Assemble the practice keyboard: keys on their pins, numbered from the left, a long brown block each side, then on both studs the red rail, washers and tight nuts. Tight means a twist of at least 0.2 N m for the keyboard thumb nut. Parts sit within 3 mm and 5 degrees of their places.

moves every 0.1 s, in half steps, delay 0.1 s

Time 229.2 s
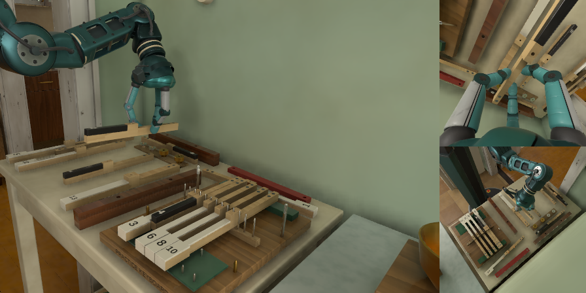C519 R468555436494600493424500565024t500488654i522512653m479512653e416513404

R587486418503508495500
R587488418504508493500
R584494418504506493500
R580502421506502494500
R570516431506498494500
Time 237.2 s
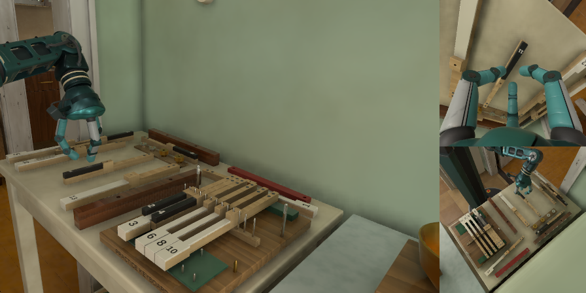C519 R426574437500600501427500568029t500477652i519511652m480512652e388517387

hold
hold
R503518502499500502500
R506538501
R507538499
R505526498500498500500
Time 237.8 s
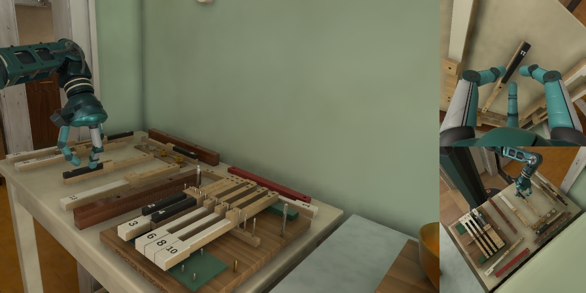C519 R427580437499600500427500568029t500477652i519511652m480512652e389517388

R503514499
R501504498
hold
hold
Rt500506501
hold
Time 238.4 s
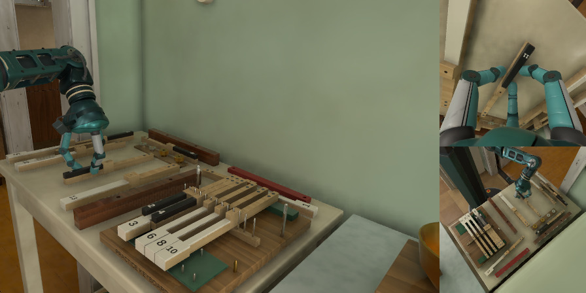C519 R427582437499600500426499567029t500477652i520511652m480512652e389517388

Rt500506501
Rt500508499
Rt500510498
Rt500510498
Rt500510498
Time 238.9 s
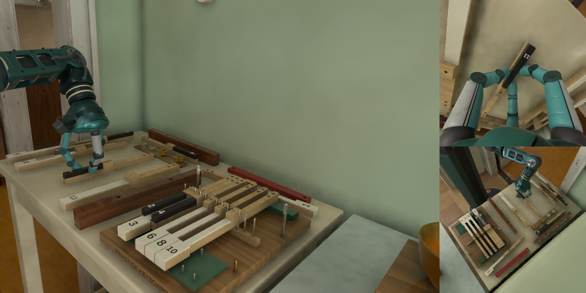C519 R427582437499600500426500567024t500486653i520512652m479512652e389517388

Rt500511497m501500500
Rt500512496
Rt500515493i498499500m502499500
Rt500518490
Rt500519489i497499499m503499499
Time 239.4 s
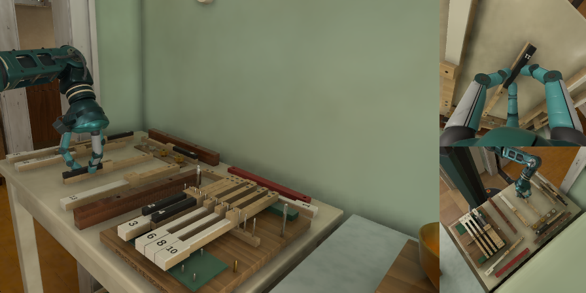C519 R427582437500600500426500567023t500489654i521512653m479512653e389517388

R497500501
R500492500
R500480500
R500468500
R500460500
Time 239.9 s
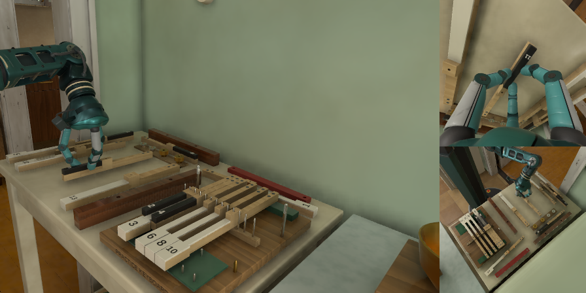C519 R427578437499600500426499567023t500489654i521512653m478512653e389517388

R500460500
R500466500
R500480500
hold
hold
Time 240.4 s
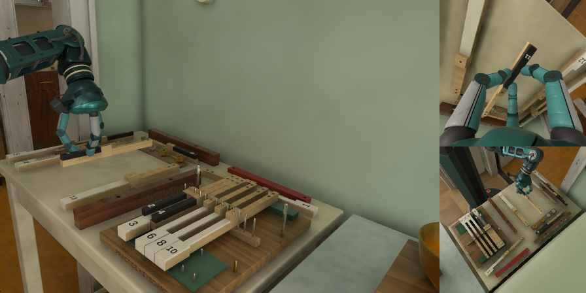C519 R427571437499600500426500567023t500489654i521512653m478512653e389517388

hold
R510474494500494500500
R523450483502488501500
R544444462502488501500
R566450443499492502500
R583460429497498501500
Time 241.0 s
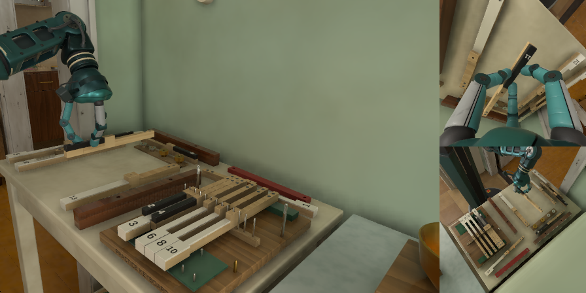C519 R432562433499600501422499562023t500489654i521512653m478512653e390517385

R590470424497504501500
R592476421497508498500
R593478419497510498500
R592480416497512498500
R592484416497512496500
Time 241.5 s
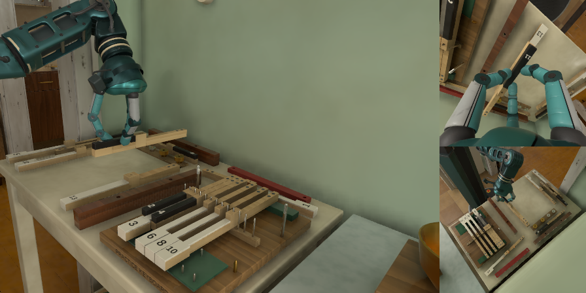C519 R459553410497600498425499566023t500489654i521512653m478512653e401516380

R594486417499510497500
R595486415499508497500
R593488414498506495500
R592492416499504493500
R591496418501500494500
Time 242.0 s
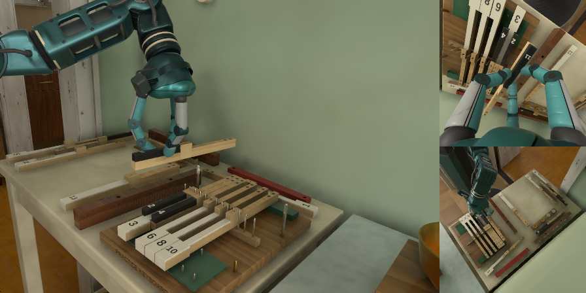C519 R482550388499600498430501571023t500489654i521512653m478512653e413513377

R588504419501496494500
R576520428503494495500
R561536443505492496500
R537550466504494497500
R516552488504496497500
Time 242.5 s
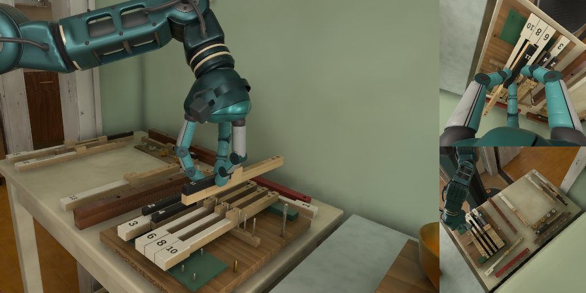C519 R504554368502600500428501569023t500489654i521512653m478512653e426507369

R504534500
R498512503
hold
hold
hold
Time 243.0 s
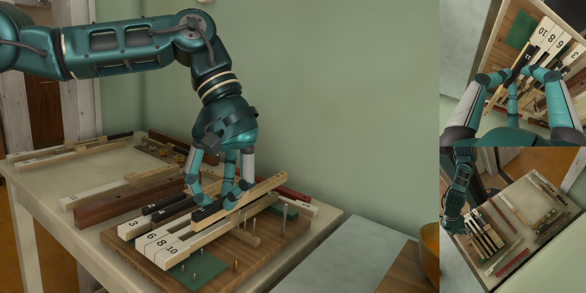C519 R506561366503600502426501568023t500489654i521512653m478512653e426506368

R499504502
R499510502502500501500
R499510502
R502508501502500501500
R501508503
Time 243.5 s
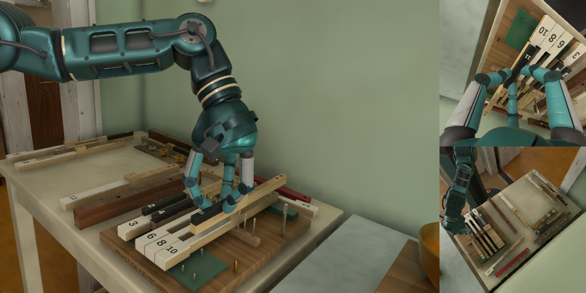C519 R506563367502600502426500568023t500489654i521512653m478512653e426506368

R500508500
R501506498
R501504498
R501504498
R500504500
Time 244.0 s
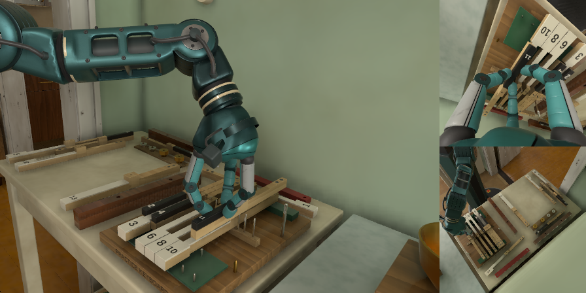C519 R506565367502600503426499568023t500489654i521512653m478512653e427506368

R500504500
R500506500
R499508502
R498510503
R499510502
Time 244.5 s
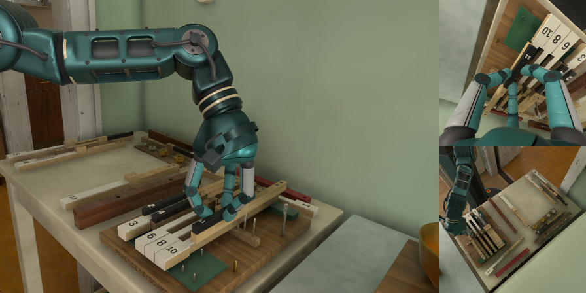C519 R506566367502600503426499568023t500489654i521512653m478512653e427506368

R498510499
R500510500
R500510500
R500504500
hold
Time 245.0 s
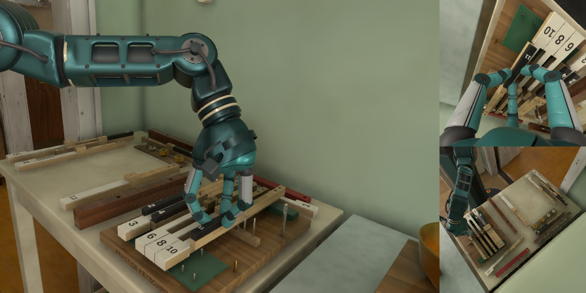C519 R506570367502600503426499568023t500489654i521512653m478512653e427506368

hold
Rt500494499i505503499m495503499
hold
Rt500494499
Rt500493500i506504500m494504500
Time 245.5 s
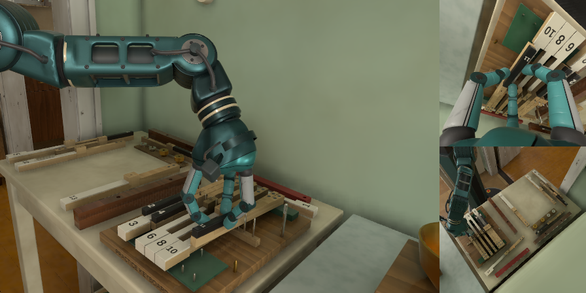C519 R506569367502600503426499568033t500484653i525515652m474515652e427506368

Rt500497500i504502500m496502500
Rt500501500i502501500m498501500
Ri500500501
Rt500503500
hold
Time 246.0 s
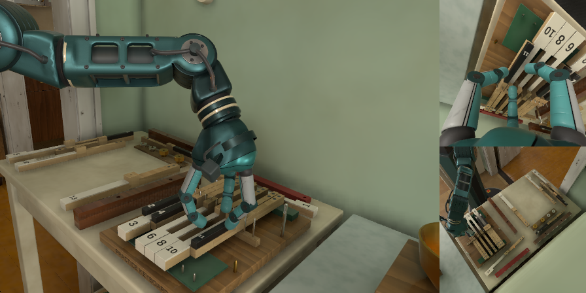C519 R506570367502600503426499568038t500484653i528516653m471517652e427506368

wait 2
R499472502499500502500t500493500i497498500m502499501
R496442507497500501500i495497500m506496501
R478432531495500502500m509495500
R456440558492498507500i495497500m505497500
R441456582491494509500t500501499i498499499m502499499
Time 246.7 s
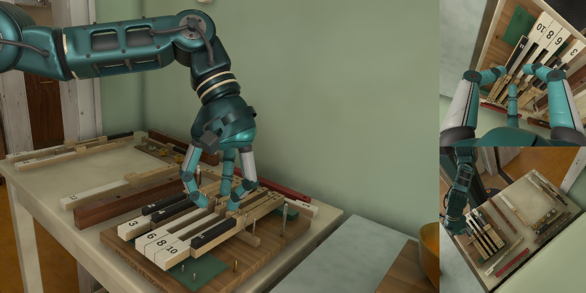C519 R503558371501600500426501568035t500477653i524514653m477513653e424507371

R431474596493490508500t500504498i494497498m504498498
R426488601497488510500t500499500i498499500m502499500
R426496601497484510500t500499501
R426500601498482508500i500500501
R424504600498480508500
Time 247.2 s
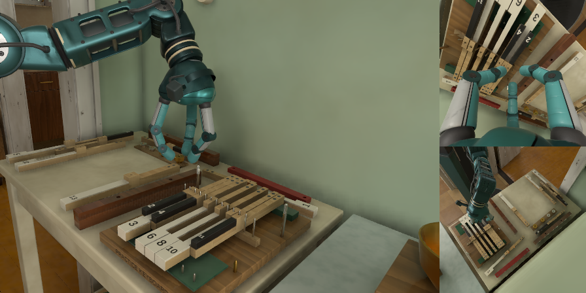C519 R486552394495600495420499560029t500478652i520512652m480512652e417510380

R425504598499476506500
R424506600500474504500
R424508600502472505500
R425508598503470504500
R423508597501470503500
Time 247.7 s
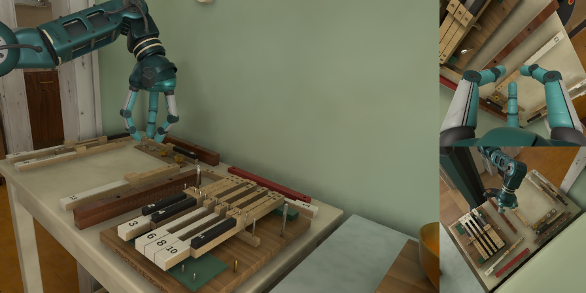C519 R465554421492599492409496540029t500477653i520512653m480512653e407512389

R423510597502470501500
R423510597503468499500
R424512595504466500500
R423514594505466498500
R423518594505466498500
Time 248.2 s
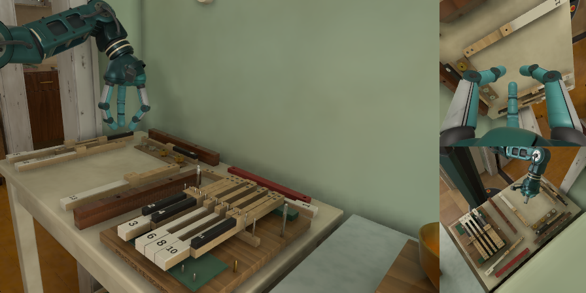C519 R442557450495599491400496508029t500477653i520512653m480512653e396510400

R425524591508466498500
R429530587510466499500
R436540574510468499500
R449548559510474499500
R468552537507480499500
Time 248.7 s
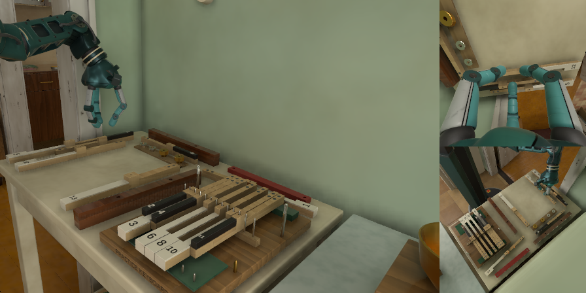C519 R422566473499600496403499476029t500477653i520512653m480512653e389507408

R485552519504488500500
R494532506504496500500
R499510502
hold
hold
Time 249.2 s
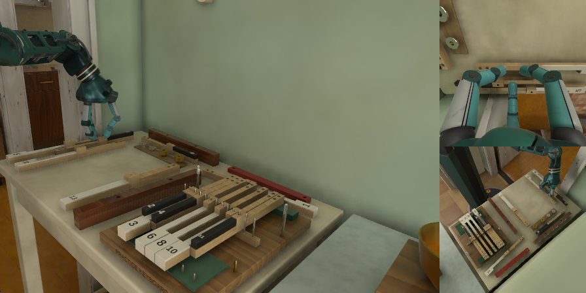C519 R419574478500600500405500469029t500477653i520512653m480512653e388506409

hold
R504518500
R509536500
R507540499
R502536501
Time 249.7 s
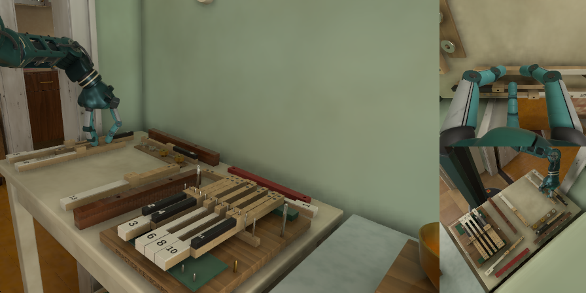C519 R420580478500600500405499469029t500477653i520512653m480512653e389505410

R497528501
R496516503501498498500
R496508503
hold
hold
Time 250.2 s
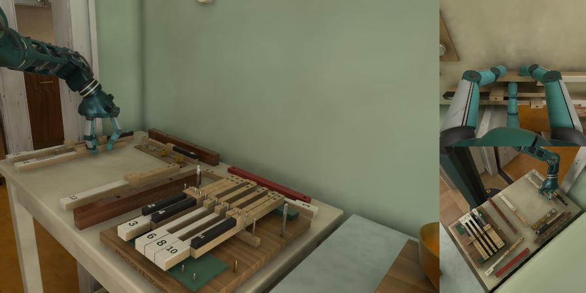C519 R420584478500600500405500469029t500477653i520512653m481511652e389504412

hold
Rm506496501
hold
hold
hold
hold
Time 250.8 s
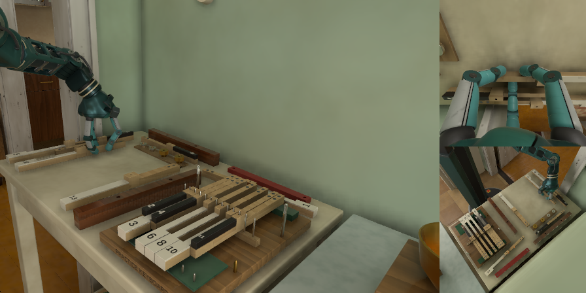C519 R419585478500600500405500469025t500477653i520512653m486508654e389504412

Rm503498500
Rm504498500
hold
hold
Rm503498499
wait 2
R500490500
R500480500
R500468500
